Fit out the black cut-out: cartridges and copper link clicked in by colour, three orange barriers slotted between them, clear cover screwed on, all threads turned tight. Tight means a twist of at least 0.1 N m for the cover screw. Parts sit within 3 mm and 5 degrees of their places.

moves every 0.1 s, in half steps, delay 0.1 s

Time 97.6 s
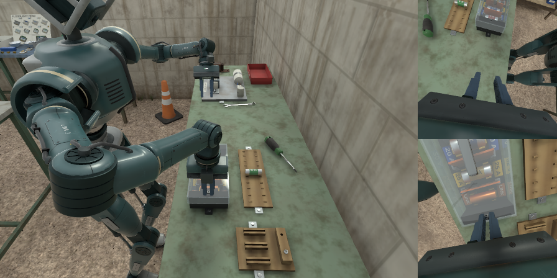C538 R499645360501600498599499484010e455569304 L496625478499582443400500503030e436599549

R501500503499620497500
R501500503499620497500
R502502501499620497500e503498503
R502502501499618497500
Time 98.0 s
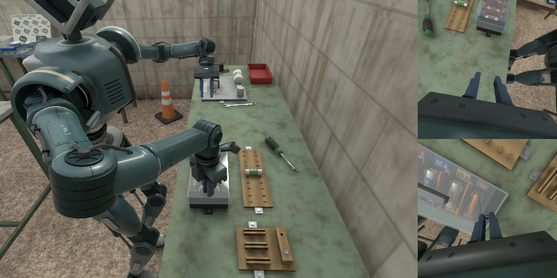C538 R499645360500600499554499416010e455570304 L496625478499582443400500503030e436599549

R502502501499618497500
R502502501499618497500
R502502501498620499500e502500501
R502502501500620500500
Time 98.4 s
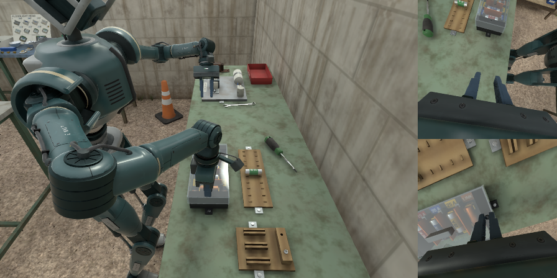C538 R499645361501600499474499404010e455570304 L496625478499582443400500503030e436599549

R502502501499618497500
R502502501499618497500e502498501
R502502501498618499500
R502502501500618500500
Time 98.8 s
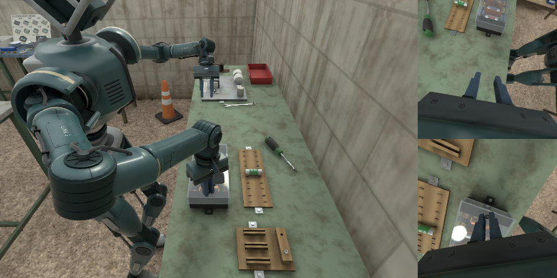C538 R499645361501600499410500456010e455570304 L496624478499582443400500503030e436599549

R502502501500618500500
R502502501500594500500
R500502500500550500500
hold
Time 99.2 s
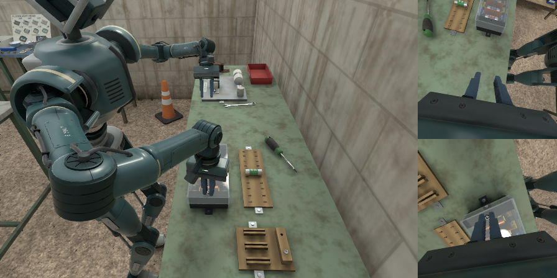C538 R499645361500600499405501532010e454571304 L496625478499582443400500503030e436599549

hold
hold
R500502500500500500510
R500502500500500500507
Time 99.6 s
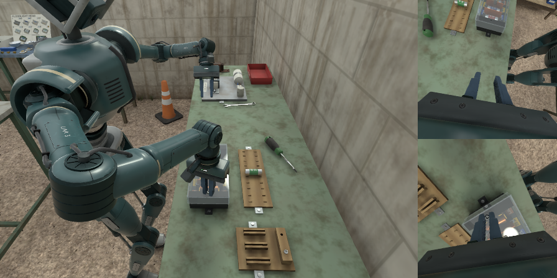C538 R499645361500600499407501538010e454571304 L496625478499582443400500503030e436599549

hold
hold
R500502500500472500500e503492503
R500502500500426500500
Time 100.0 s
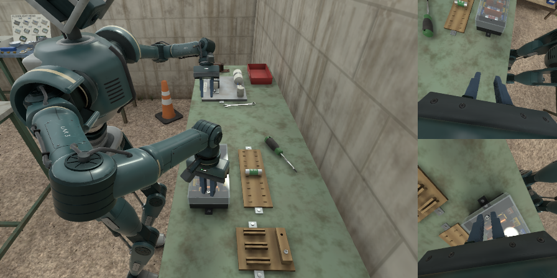C538 R499645361500600499408501538017e454571304 L496625478499582443400500503030e436599549

R500502500499388502500
R501502498499376502500
R500502500499374502500e503496503
R500502500499374502500
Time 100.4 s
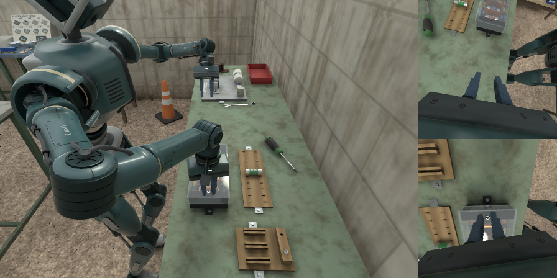C538 R499645361500600499404500473017e455570304 L496625478499582443400500503030e436599549

R497502501499374502500
R497502501501376503500
R498502499501374503500e500498500
R500502500499376502500
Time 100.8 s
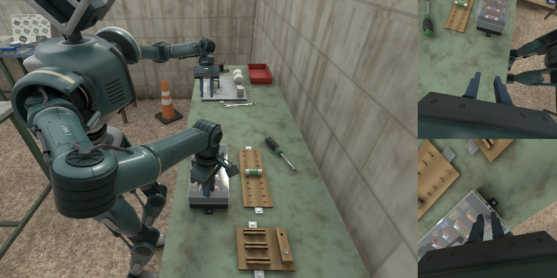C538 R499645361501600498460499408017e455570304 L496625478499582443400500503030e436599549

R500502500499374502500
R500502500499374502500e503496503
R498502499501374503500
R498502499501374503500
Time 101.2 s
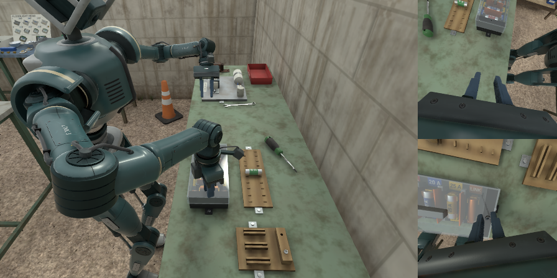C538 R499645361501600498546498411016e455570305 L496625478499582443400500503030e436599549

R498502499499376502500e500498500
R500502500499374502500
R500502500499374502500
R501502498499376502500e500496500
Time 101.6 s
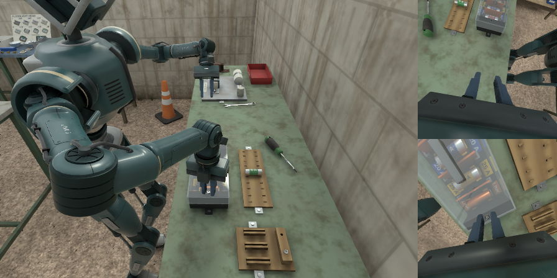C538 R499645361501600499598499480017e455569304 L496625478499582443400500503030e436599549

R501502498500376500500
R497502501499374502500
R498502499499374502500e503498503
R500502500499374502500
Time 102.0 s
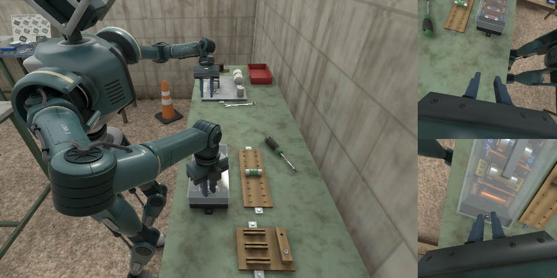C538 R499645361501600499578500563017e455569304 L496625478499582443400500503030e436599549

R500502500499374502500
R497502501499374502500
R498502499499376502500e500496500
R498502499499374502500
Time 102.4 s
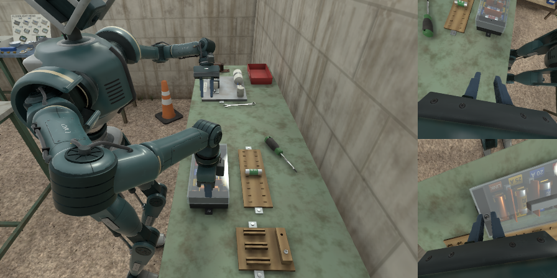C538 R499645361501600499500501600017e455569304 L496625478499582443400500503030e436599549

R501502498499396502500
R500502500499430502500
R498502499499464502483
R498502499
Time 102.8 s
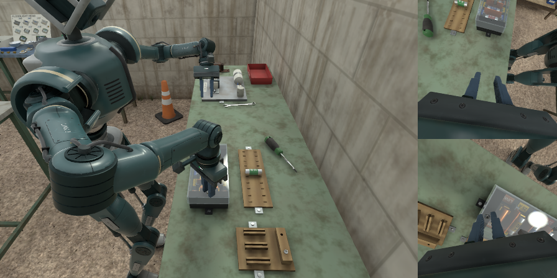C538 R499645361501600499434501575016e455569304 L496625478499582443400500503030e436599549

hold
hold
R498502499500526500500
R498502499500570500500e500496500
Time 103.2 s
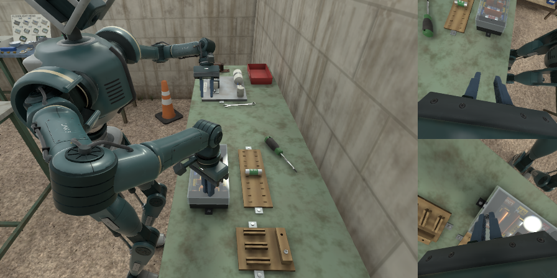C538 R499645361501600499429501571009e455569305 L496625478499582443400500503030e436599549

R498502499501606498500
R498502499501620498500
R498502499500620500500
R497502501500622500500e503498503
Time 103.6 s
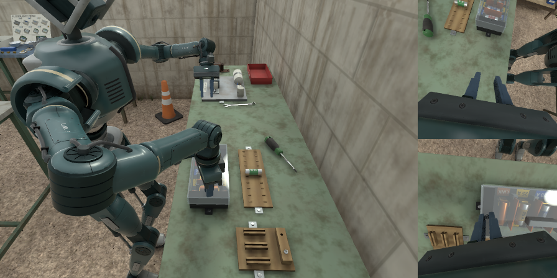C538 R499645361501600499483501599009e455569304 L496625478499582443400500503030e436599549

R499502502500620500500
R499502502498620499500
R499502502498622499500
R499502502499622497500e503498503
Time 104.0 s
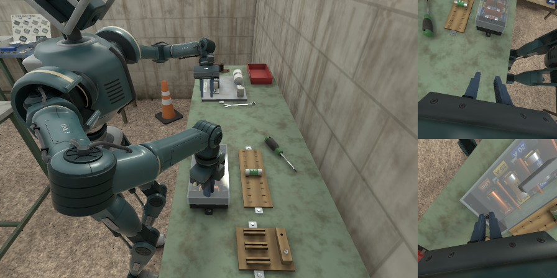C538 R499645360501600499562500578009e455569304 L496625477499582443400500503030e436599549

R499502502501620498500
R499502502501620498500
R501502503501620498500
R501502503501620498500e502500501
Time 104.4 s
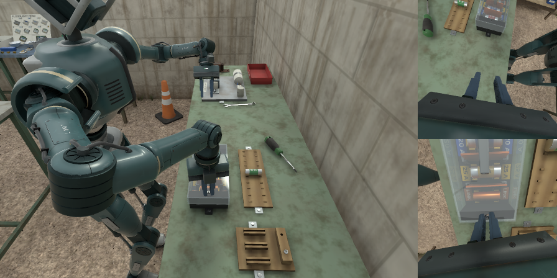C538 R499645360501600499600499505009e455569304 L496625478499582443400500503030e436599549

R501502503501622498500
R501502503499622497500
R501502503499620497500
R503502503499620497500e502498501
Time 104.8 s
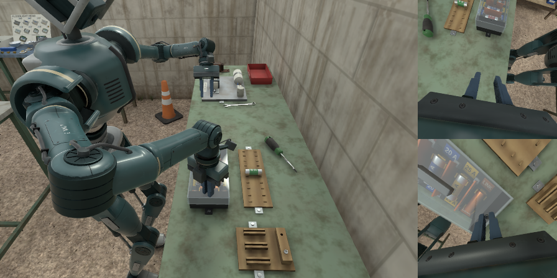C538 R499645360500600499571499429009e455569304 L496625478499582443400500503030e436599549

R503502503499622497500
R504502501499622497500
R504502501499622497500e503500503
R504502501499620497500
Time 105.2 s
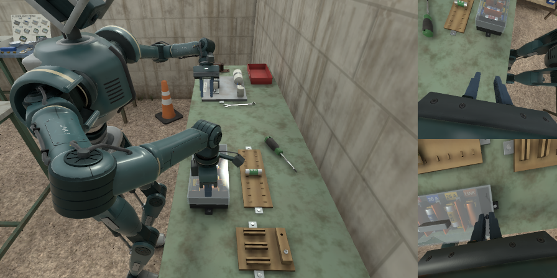C538 R499645360500600499494499400009e455570304 L496625478499582443400500503030e436599549

R502502501498620499500
R502502501498620499500
R502502501499622497500e502500501
R503502499499622497500
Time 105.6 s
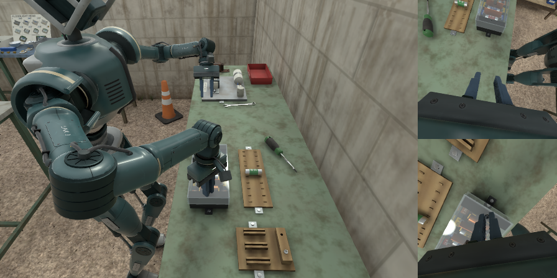C538 R499645361500600499422500437009e455570304 L496625478499582443400500503030e436599549

R503502499498620499500
R503502499500620500500e500500500
R501502498500596500500
R500502500500550500500
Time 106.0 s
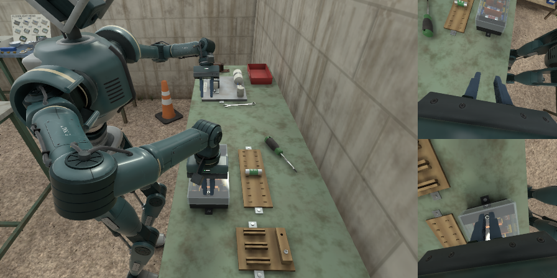C538 R499645361501600499401501517009e455570304 L496625478499582443400500503030e436599549

hold
hold
hold
R500502500500500500510
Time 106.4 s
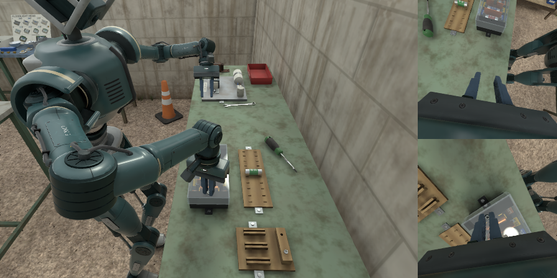C538 R499645361501600499408501538009e455570304 L496625478499582443400500503030e436599549

R500502500500500500508
hold
R503502497
R503502497500474500500
